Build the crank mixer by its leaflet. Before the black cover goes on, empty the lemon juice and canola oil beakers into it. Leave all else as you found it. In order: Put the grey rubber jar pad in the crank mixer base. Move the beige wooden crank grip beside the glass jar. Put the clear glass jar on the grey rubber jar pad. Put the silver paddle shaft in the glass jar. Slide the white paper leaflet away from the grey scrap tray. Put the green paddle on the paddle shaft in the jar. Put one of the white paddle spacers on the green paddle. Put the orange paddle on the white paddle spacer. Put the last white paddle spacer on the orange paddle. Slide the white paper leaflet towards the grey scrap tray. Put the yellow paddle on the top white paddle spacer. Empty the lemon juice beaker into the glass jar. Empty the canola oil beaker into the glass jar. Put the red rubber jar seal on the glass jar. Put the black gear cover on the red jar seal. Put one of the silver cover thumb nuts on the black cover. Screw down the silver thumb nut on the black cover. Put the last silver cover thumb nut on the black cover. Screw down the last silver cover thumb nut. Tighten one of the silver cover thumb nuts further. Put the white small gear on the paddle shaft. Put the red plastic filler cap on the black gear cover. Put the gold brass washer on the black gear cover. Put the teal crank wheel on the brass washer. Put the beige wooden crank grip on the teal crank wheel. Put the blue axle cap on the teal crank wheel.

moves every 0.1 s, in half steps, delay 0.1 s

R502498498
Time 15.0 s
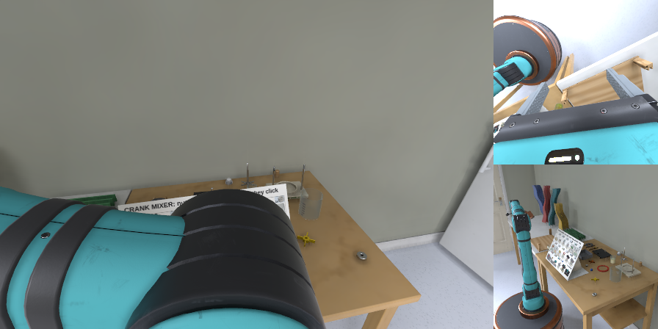C528 R360592271500600500400500507110

E511510
E536534
E569565
E595590
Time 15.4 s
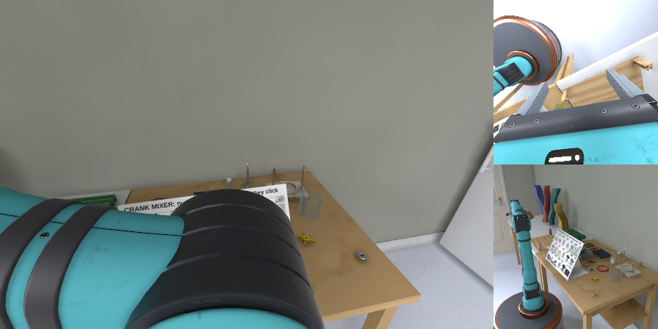C528 R359592271500600500400500507110

E604597
E589584
E558554
hold
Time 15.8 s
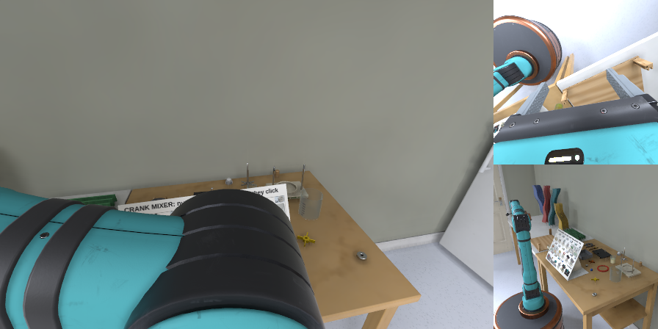C528 R359592271500600500400500507110

hold
hold
hold
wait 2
R504468500
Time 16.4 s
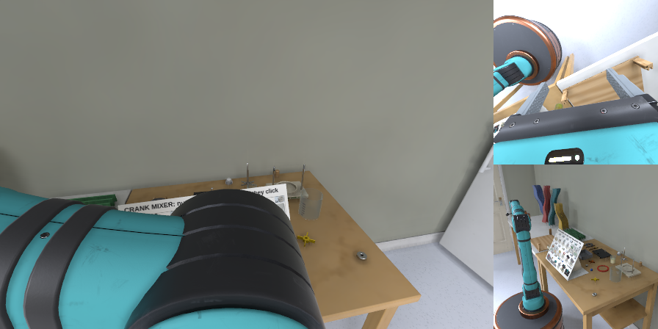C528 R360592271500600500400500507110

R506438502
R519402511
R534386520502498500500
R557386536502496500500
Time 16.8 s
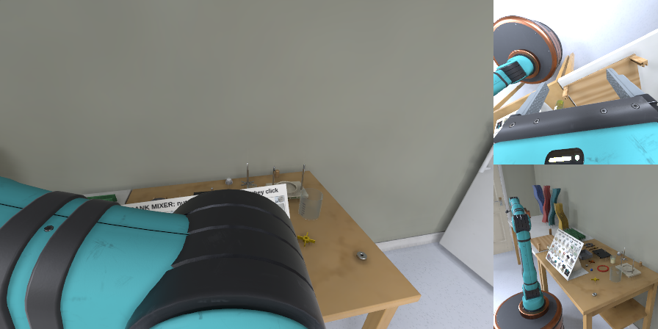C528 R361583272500600500400500507110

R580398550504496500500
R598418564504494500500
R613438573504494500500
R618450578504492500500
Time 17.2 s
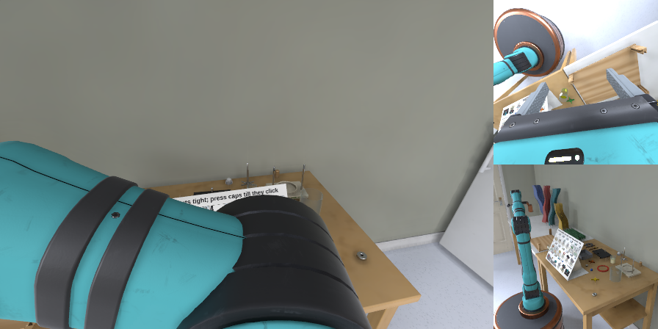C528 R374567281500600501400500504110

R622458581504492500500
R623462580506492500500
R624464581506494500500
R623464581506494500500
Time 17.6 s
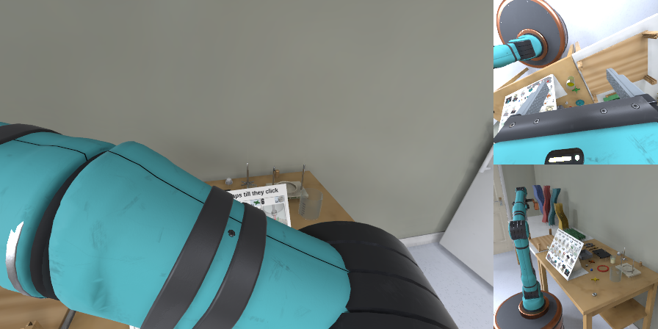C528 R390562292499600503400499501110

R622464580506494500500
R622464580506492500500
R623464580
R620464581506492498500
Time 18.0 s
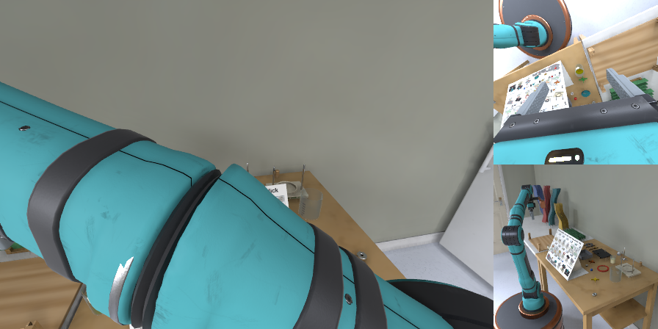C528 R409556305498600505400499497110

R619466578506494498500
R613468575506494498500
R608468572506494498500
R602470568506494498500
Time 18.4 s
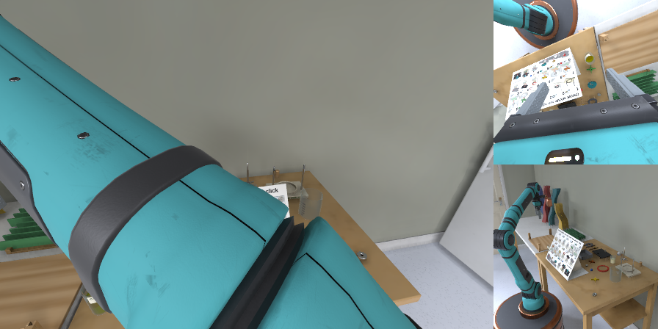C528 R427551317498600506400498494110

R598470567506494498500
R595472566506494498500
R595472564506494499500
R594472565
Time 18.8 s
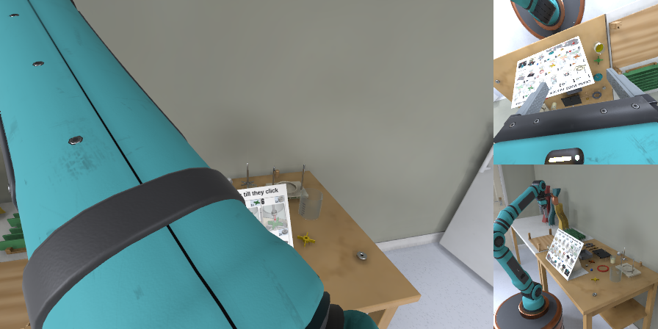C528 R442547327497600509400498490110

R592472564504494498500
R592472564504494498500
R593472565504494498500
R596472566504494499500
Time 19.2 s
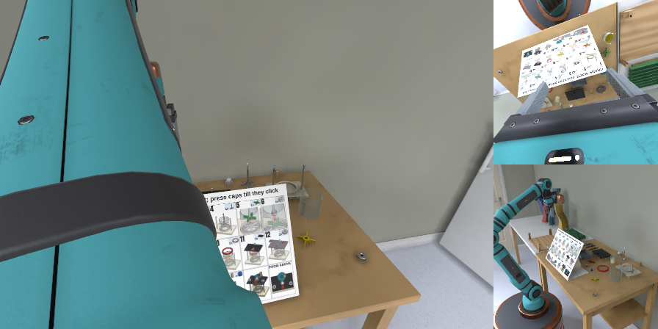C528 R456542337497599510401498487110

R598472570504496497500
R601472571505494497500
R606470574505494497500
R613468578504494499500
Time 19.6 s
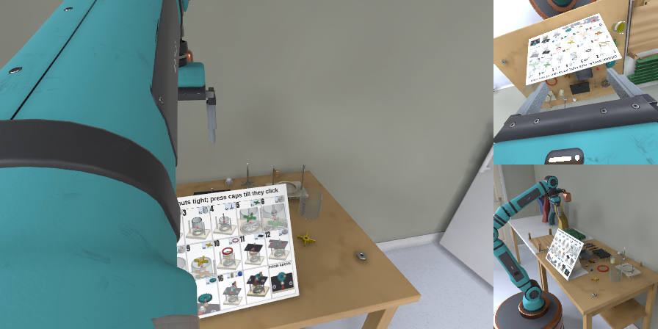C528 R471538347497599512401499484110

R616466580506494499500
R614468579504494499500
R601472569505494497500
R583478555
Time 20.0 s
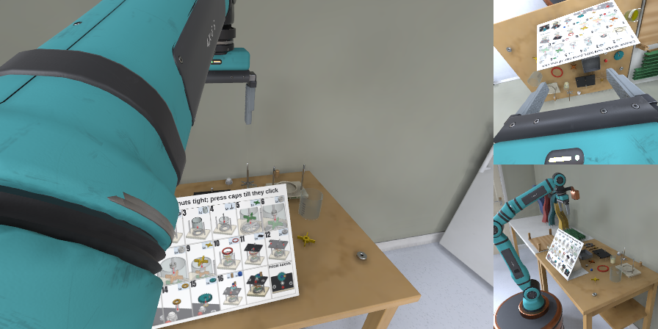C528 R488533359496599514402499481110

R554486535
R529492518502498498500
hold
hold
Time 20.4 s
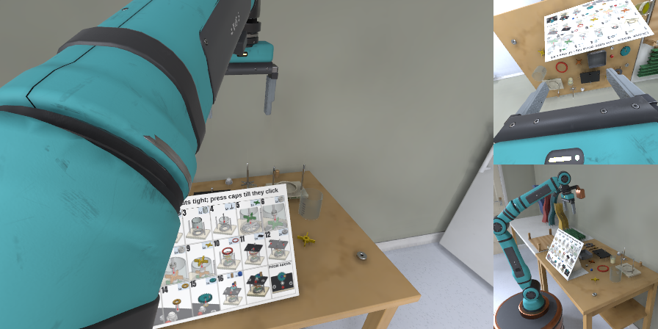C528 R496531365496599515402500479110

hold
R500498498
E500512
E500538
E500569
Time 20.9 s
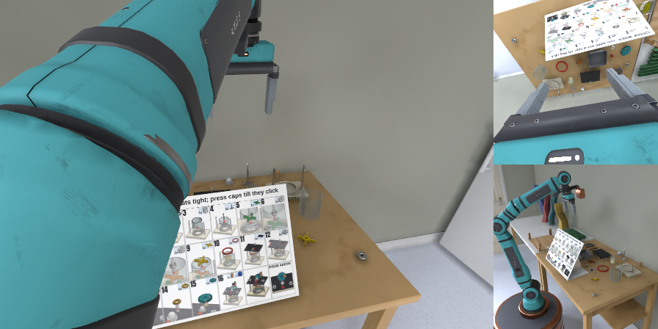C528 R496531365497599515402500479110

E500589
E500587
E500563
hold
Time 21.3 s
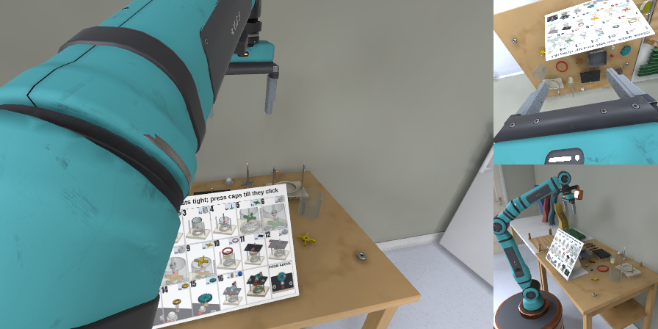C528 R496531365497599515402500479110

hold
hold
hold
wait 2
R486506507500496500500
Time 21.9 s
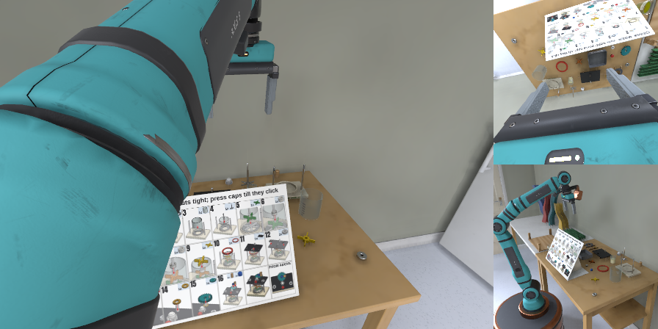C528 R496531365497599515402500479110

R471516520498490500500
R449538538498480500500
R431558552496472499500
R417576559496468499500
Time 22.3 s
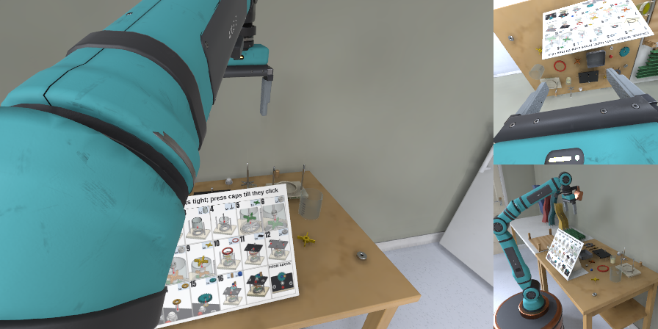C528 R493533367496599515403500475110

R410586565496464499460
R407590567496464499460
R405594570496462499460
R407594569498462499460
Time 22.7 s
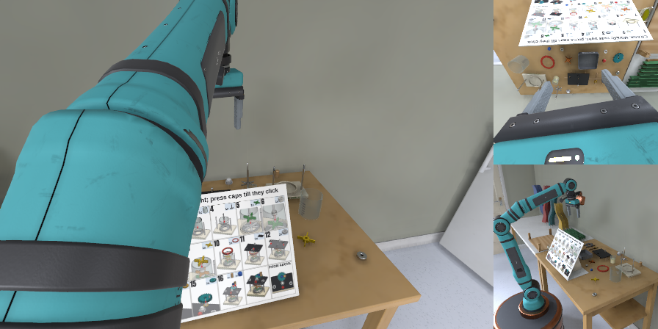C528 R480546377495599511409500458082

R408596569497462501460
R408596569497464501464
R409598569496464499500
R408598569497464498500
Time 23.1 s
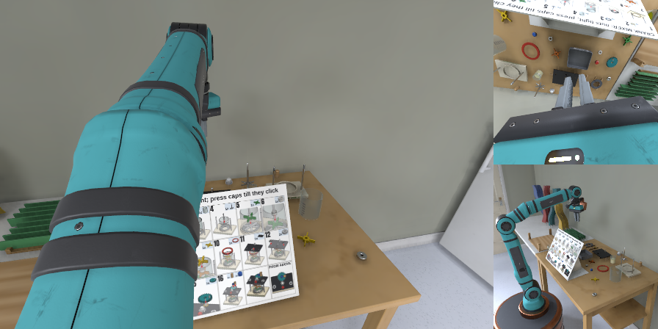C528 R464562390494600508421500439004

R409598568497464497500
R409598566499464499500
R410600566499464499500
R410600568499464499500
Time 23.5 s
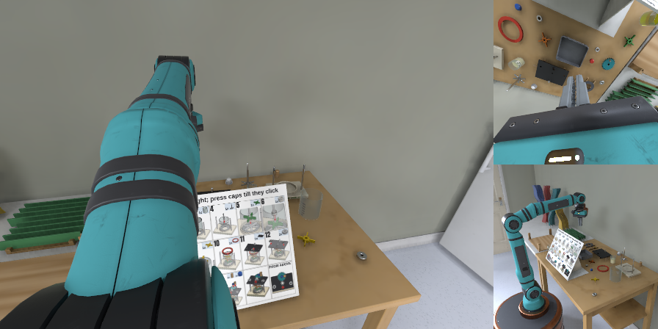C528 R452575399494600505432500427004

R411600568499464498500
R413600570499464498500
R413602568499464498500
R414602566498464497500
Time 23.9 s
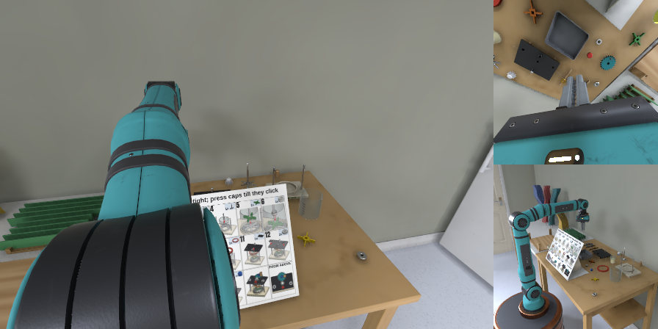C528 R439591410495600503447500415004

R414602567498464497500
R414602565498466496500
R415602566499466498500
R418604564501466497500
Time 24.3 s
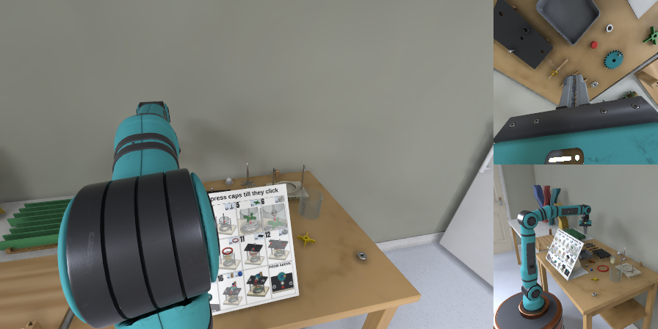C528 R425607420497600501464499407004

R421606565501466497500
R422608562501468498500
R428606558500470498500
R442594546500476498500
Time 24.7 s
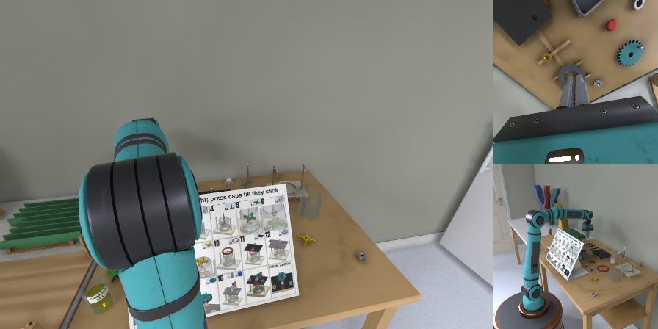C528 R413623431499600500481500402004

R458578531500482498500
R476550517
R489526507
hold
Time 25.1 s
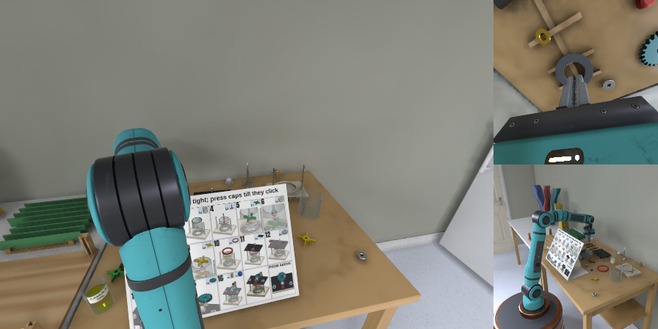C528 R405637437500600499492499400004

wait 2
R502498498
hold
R504496498
R504494496
hold
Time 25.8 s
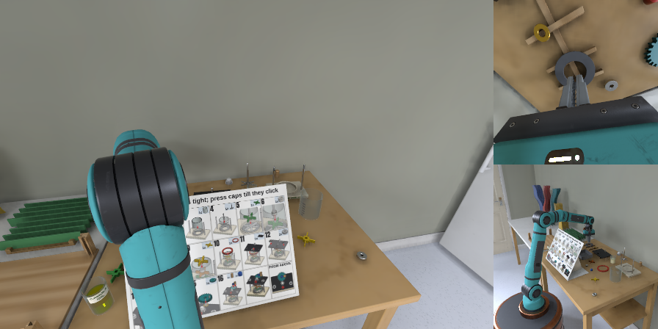C528 R404638437500600500493500400004

hold
hold
hold
R506514498
R508530499
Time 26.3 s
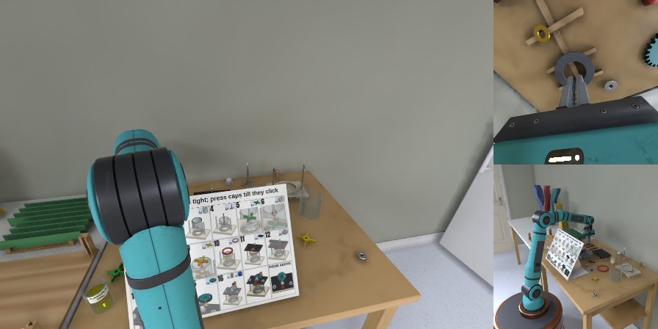C528 R404638437500600500493500400004

R510544499
R506544500
R504532498
R504518498500500502524
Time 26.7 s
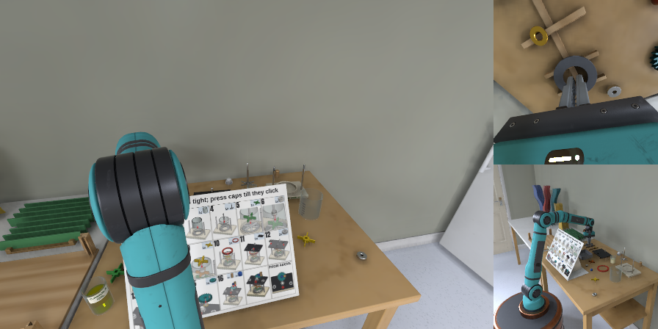C528 R405644437500600500493500400004

hold
hold
hold
R502494498
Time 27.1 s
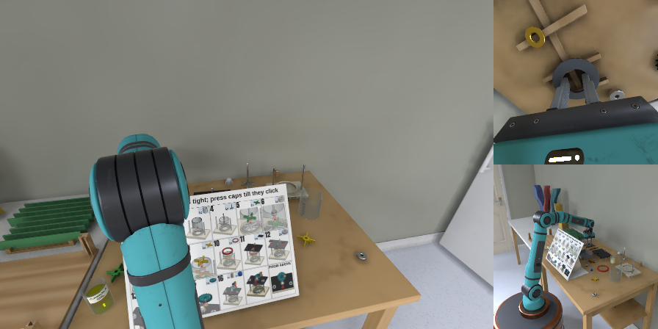C528 R405646437499600500493500400025

R502480498
R502462498
R502440498
R502426498
R502426498
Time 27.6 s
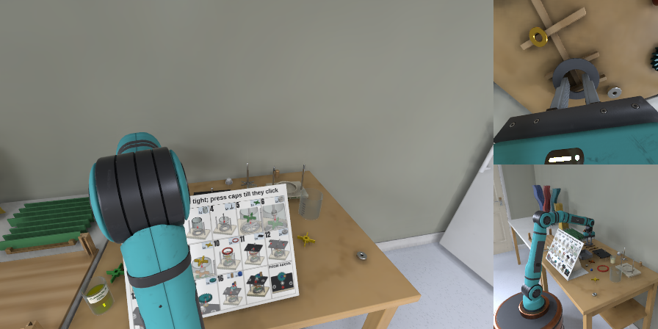C528 R405642437499600500493500400025

R500434500
R502456498
hold
R502488498
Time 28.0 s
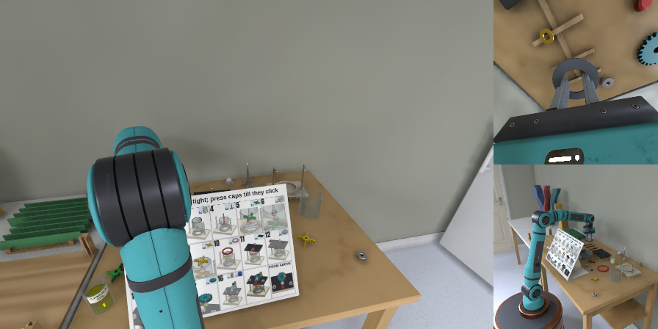C528 R405632437499600500493500400025

hold
hold
hold
R518486501500502500500
R538474505500504500500
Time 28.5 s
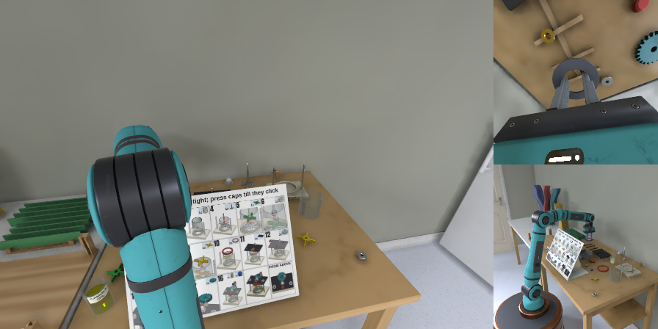C528 R405631437499600500493500400025

R571460511502508500500
R598452516502510500500
R620446519500512500500
R633446522500514500500
